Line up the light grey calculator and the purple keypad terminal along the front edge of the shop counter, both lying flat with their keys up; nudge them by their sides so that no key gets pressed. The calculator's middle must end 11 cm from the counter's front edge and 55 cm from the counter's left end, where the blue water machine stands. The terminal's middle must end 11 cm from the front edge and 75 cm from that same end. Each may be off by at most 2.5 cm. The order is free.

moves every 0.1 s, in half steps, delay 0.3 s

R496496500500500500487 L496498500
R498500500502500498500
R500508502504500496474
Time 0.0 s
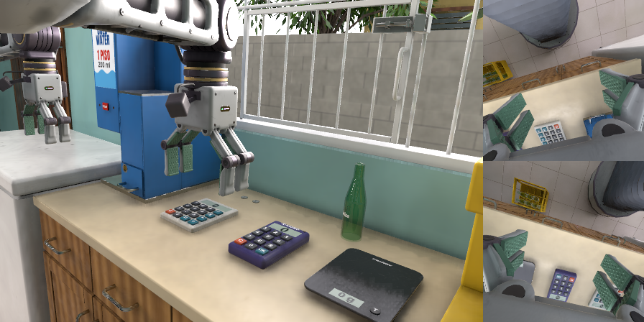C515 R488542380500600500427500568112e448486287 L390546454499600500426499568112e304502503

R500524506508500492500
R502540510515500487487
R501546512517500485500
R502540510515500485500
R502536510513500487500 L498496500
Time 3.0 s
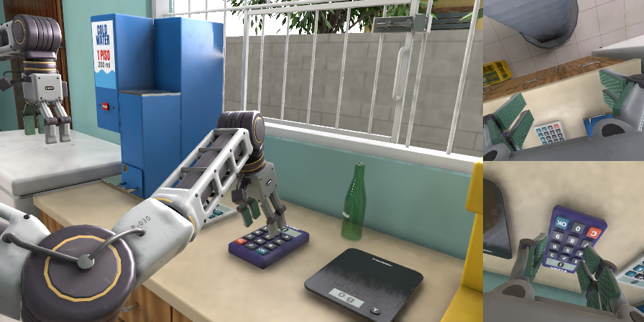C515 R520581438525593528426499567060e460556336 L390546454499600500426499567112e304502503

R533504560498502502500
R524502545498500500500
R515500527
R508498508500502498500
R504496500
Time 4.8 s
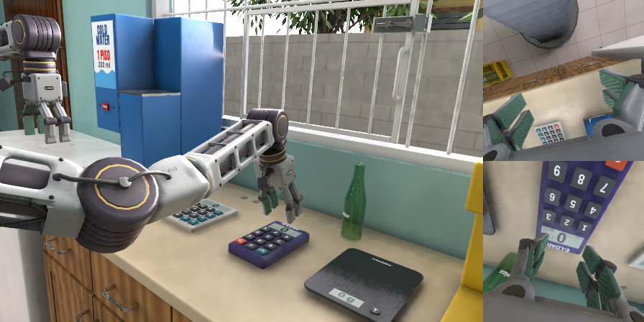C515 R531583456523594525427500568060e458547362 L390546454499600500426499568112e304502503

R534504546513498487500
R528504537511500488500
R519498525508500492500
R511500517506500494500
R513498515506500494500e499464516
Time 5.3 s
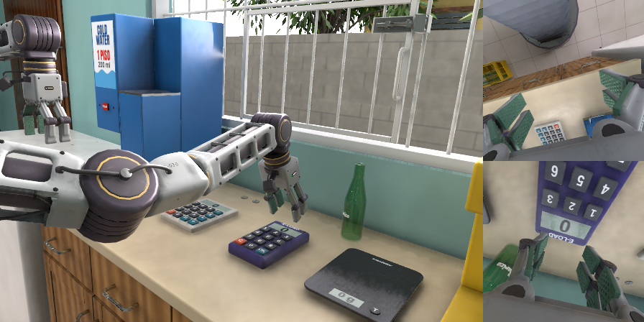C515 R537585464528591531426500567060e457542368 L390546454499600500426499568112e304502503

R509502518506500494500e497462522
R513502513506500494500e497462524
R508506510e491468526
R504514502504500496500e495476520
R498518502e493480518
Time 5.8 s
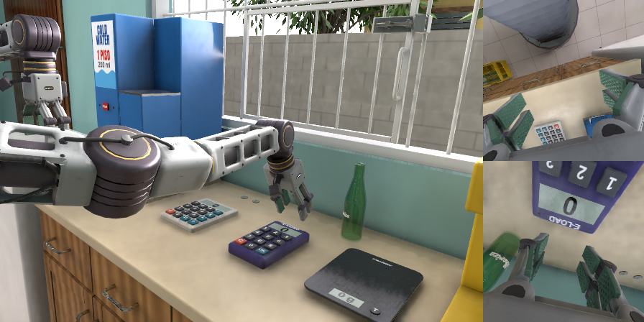C515 R541587470533587536426500568060e458534371 L390546454499600500426499567112e304502503

R500516498e489482521
R494518494e493494512
R489512487
R475506471498500504500
R466500454494500506500
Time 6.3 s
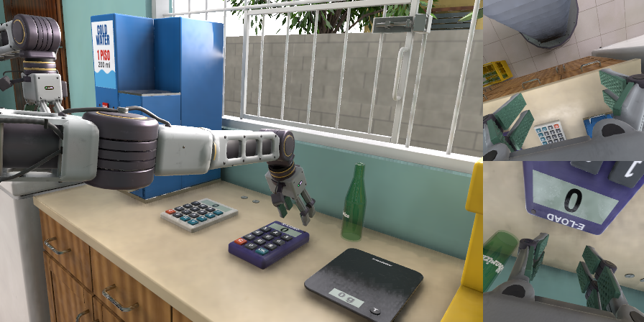C515 R543592471535586538426500568060e458528373 L390546454499600500426499568112e304502503

R463496446494500506500
R461496446
R459496444
R459498444
R459496444
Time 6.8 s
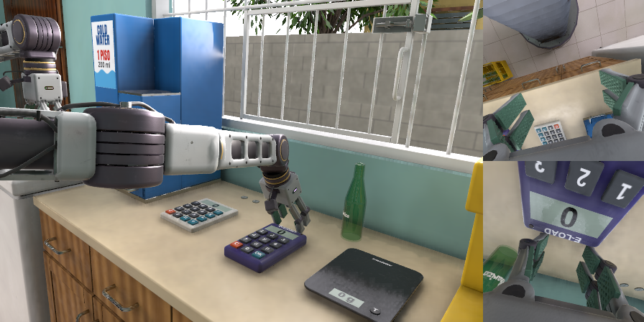C515 R537594462532588535427500568060e465525355 L390546454499600500426499568112e304502503

R459496444
R459496444
R459496444
R459496444
R461498446
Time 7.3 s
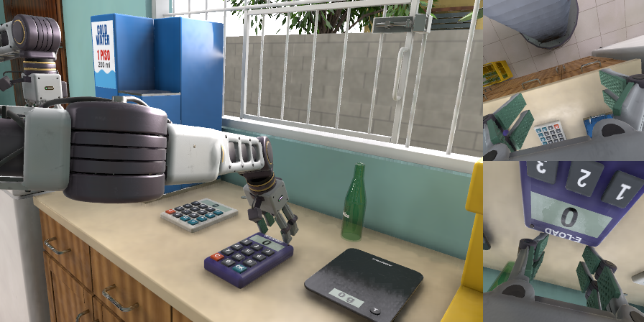C515 R526594447532588535427500568060e468522335 L390546454499600500426499568112e304502503

R468498456
R477498469
R487498485
hold
hold
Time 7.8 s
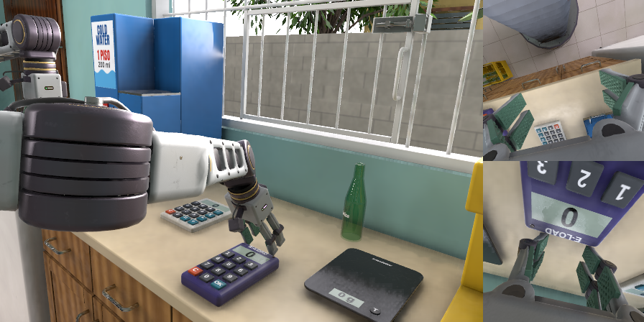C515 R517594434532588535427500568060e467521320 L390546454499600500426499568112e304502503

hold
R498488506500498500500
R499478516
R498460534500500500500
R492452552
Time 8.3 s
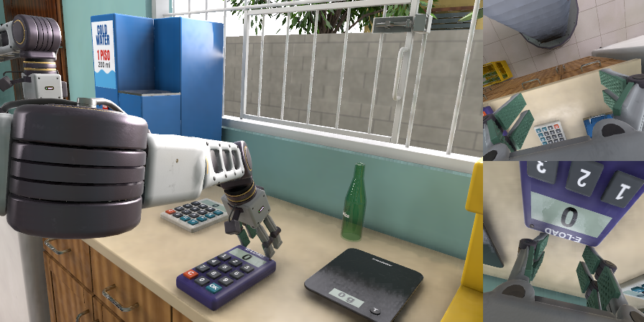C515 R516594433532588534427500568060e467521320 L390546454499600500426499567112e304502503

R476456573498500502500
R458470586496500502500
R443486593496500504500e497492598
R439492593496500504500e491490598
R437494595496500504500e485496601
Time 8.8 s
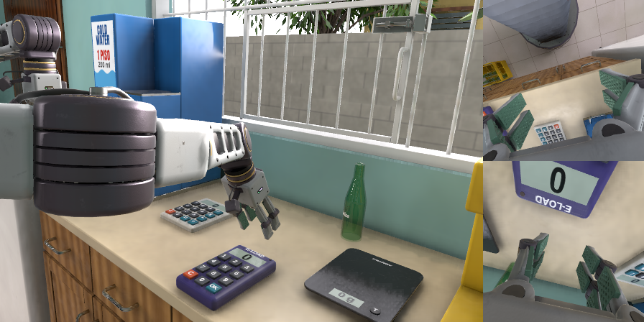C515 R514585446530589534426499567060e468519333 L390546454499600500426499567112e304502503

R435496595496500504500
R435496595494498504500
R433496595496498504500
R433498595496500504500
R438498591496500504500
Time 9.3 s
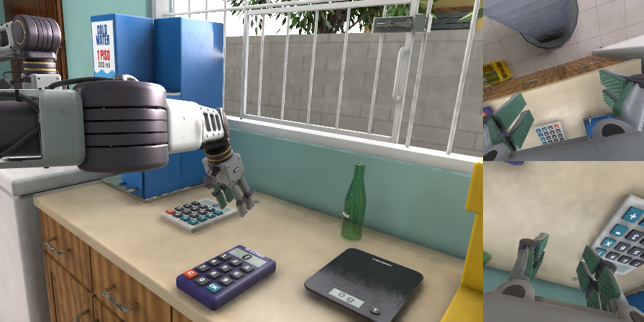C515 R498584471527592530426500567060e464517359 L390546454499600500426499568112e304502503

R444496581496500502500
R453496566498500502500 L498498498
R468496545
R481496525500500500500
R492496510
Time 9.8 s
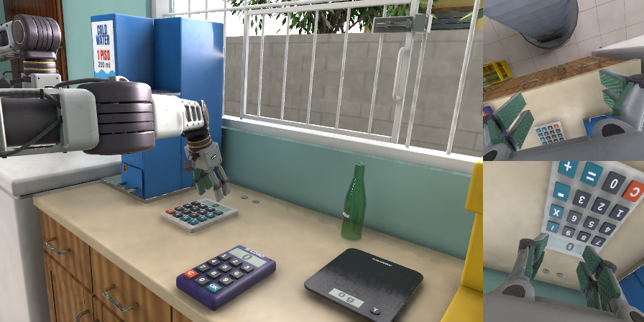C515 R483585495523594525426500567060e452519383 L390546454499600500426499567112e304502503

R496496502
hold
hold
hold
hold
R500496496
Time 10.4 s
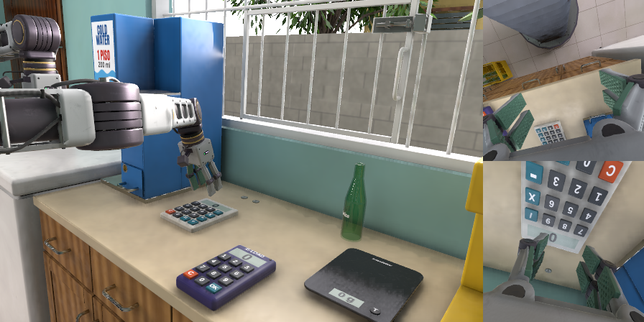C515 R479584501522594525426500567060e449520387 L390546454499600500426499567112e304502503

hold
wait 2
R506500506502500498500
R515502517506500494500
R528508533510502490500
R542514546517502485500
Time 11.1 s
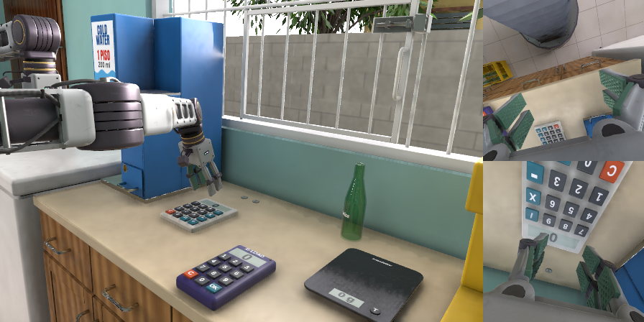C515 R480584501523594525426500567060e449520387 L390546454499600500426499568112e304502503

R546520550519502483500
R542522546517502485500
R527532529511502488500
R510538510506500492500
R496530490
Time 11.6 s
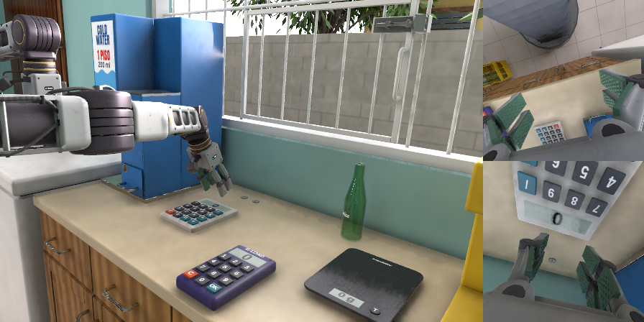C515 R490589512532588535427500568060e440526397 L390546454499600500426499568112e304502503

R487514473500500500500
R482502453496500506500
R481498437492500510500
R483496429
R481496431
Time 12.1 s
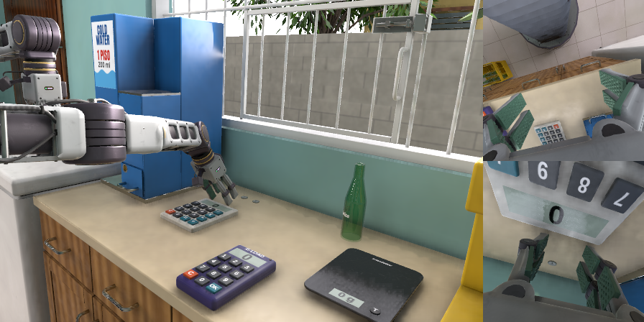C515 R491596512535586537427500568060e443528393 L390546454499600500426499567112e304502503

R479498429
R479498429498498502500
R481496429
R481496429
R481496429
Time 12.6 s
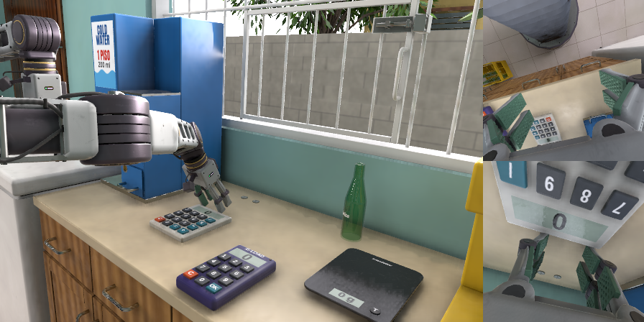C515 R486596494533588535427500568060e457523374 L390546454499600500426499568112e304502503

R481498427
R483498429
R483498433
R485496447
R490496463
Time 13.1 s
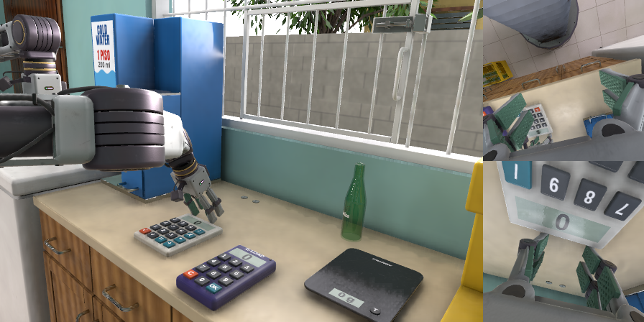C515 R481596476532588535427500568060e465520356 L390546454499600500426499568112e304502503

R495498482
Re500496504
hold
hold
hold
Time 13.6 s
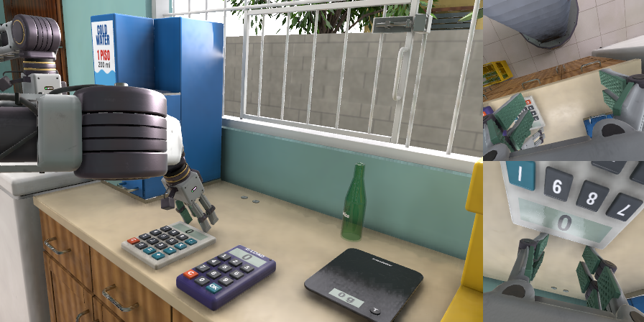C515 R479596466532588535427500568060e466519349 L390546454499600500426499567112e304502503

hold
hold
R500490502
R502478504
R508458508
R512444507498500502513
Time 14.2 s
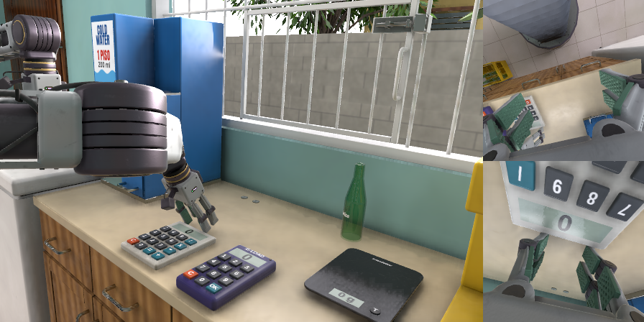C515 R479596466532588534427500568060e466518349 L390546454499600500426499568112e304502503

R506434492492500508500
R497430472487500511526
R488432449481500517500
R483440433477500521513
R479442427475500523500
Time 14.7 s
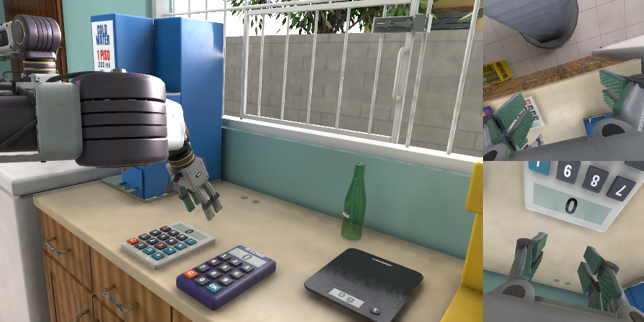C515 R481584466528591531426500568079e466513348 L390546454499600500426499568112e304502503

R479444429475500523518
R481450439477500519500
R482460449481500515500
R488472463485500511500
R493482478492500508500
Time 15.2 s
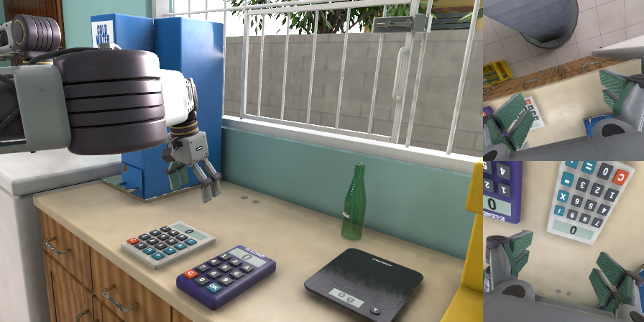C515 R476569449511599513426500567112e467508340 L390546454499600500426499567112e304502503

R494490490496500504500
hold
hold
hold
R498498498
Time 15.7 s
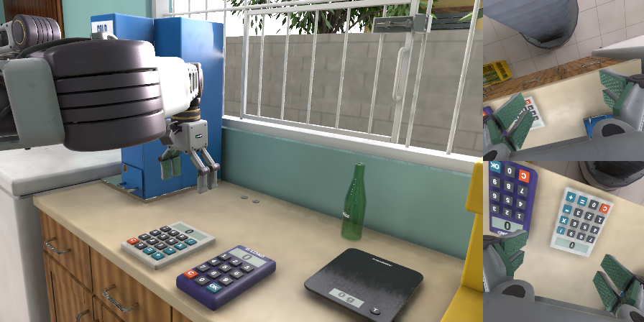C515 R474564442504600504426500567112e467507339 L390546454499600500426499568112e304502503

hold
hold
hold
hold
hold
hold
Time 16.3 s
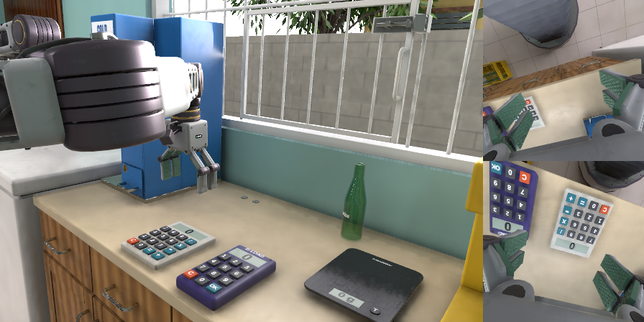C515 R474564442503600504426500567112e467507339 L390546454499600500426499568112e304502503

hold
hold
hold
hold
hold
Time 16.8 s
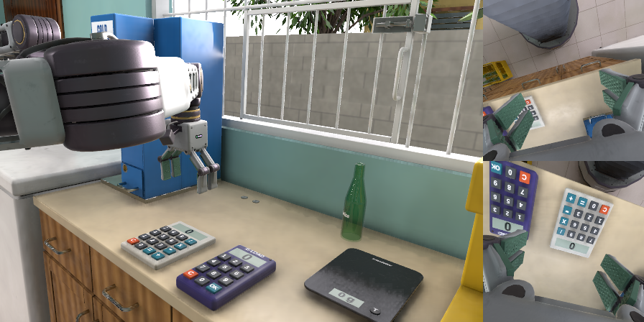C515 R474564442503600504426500567112e467507339 L390546454499600500426499568112e304502503

done
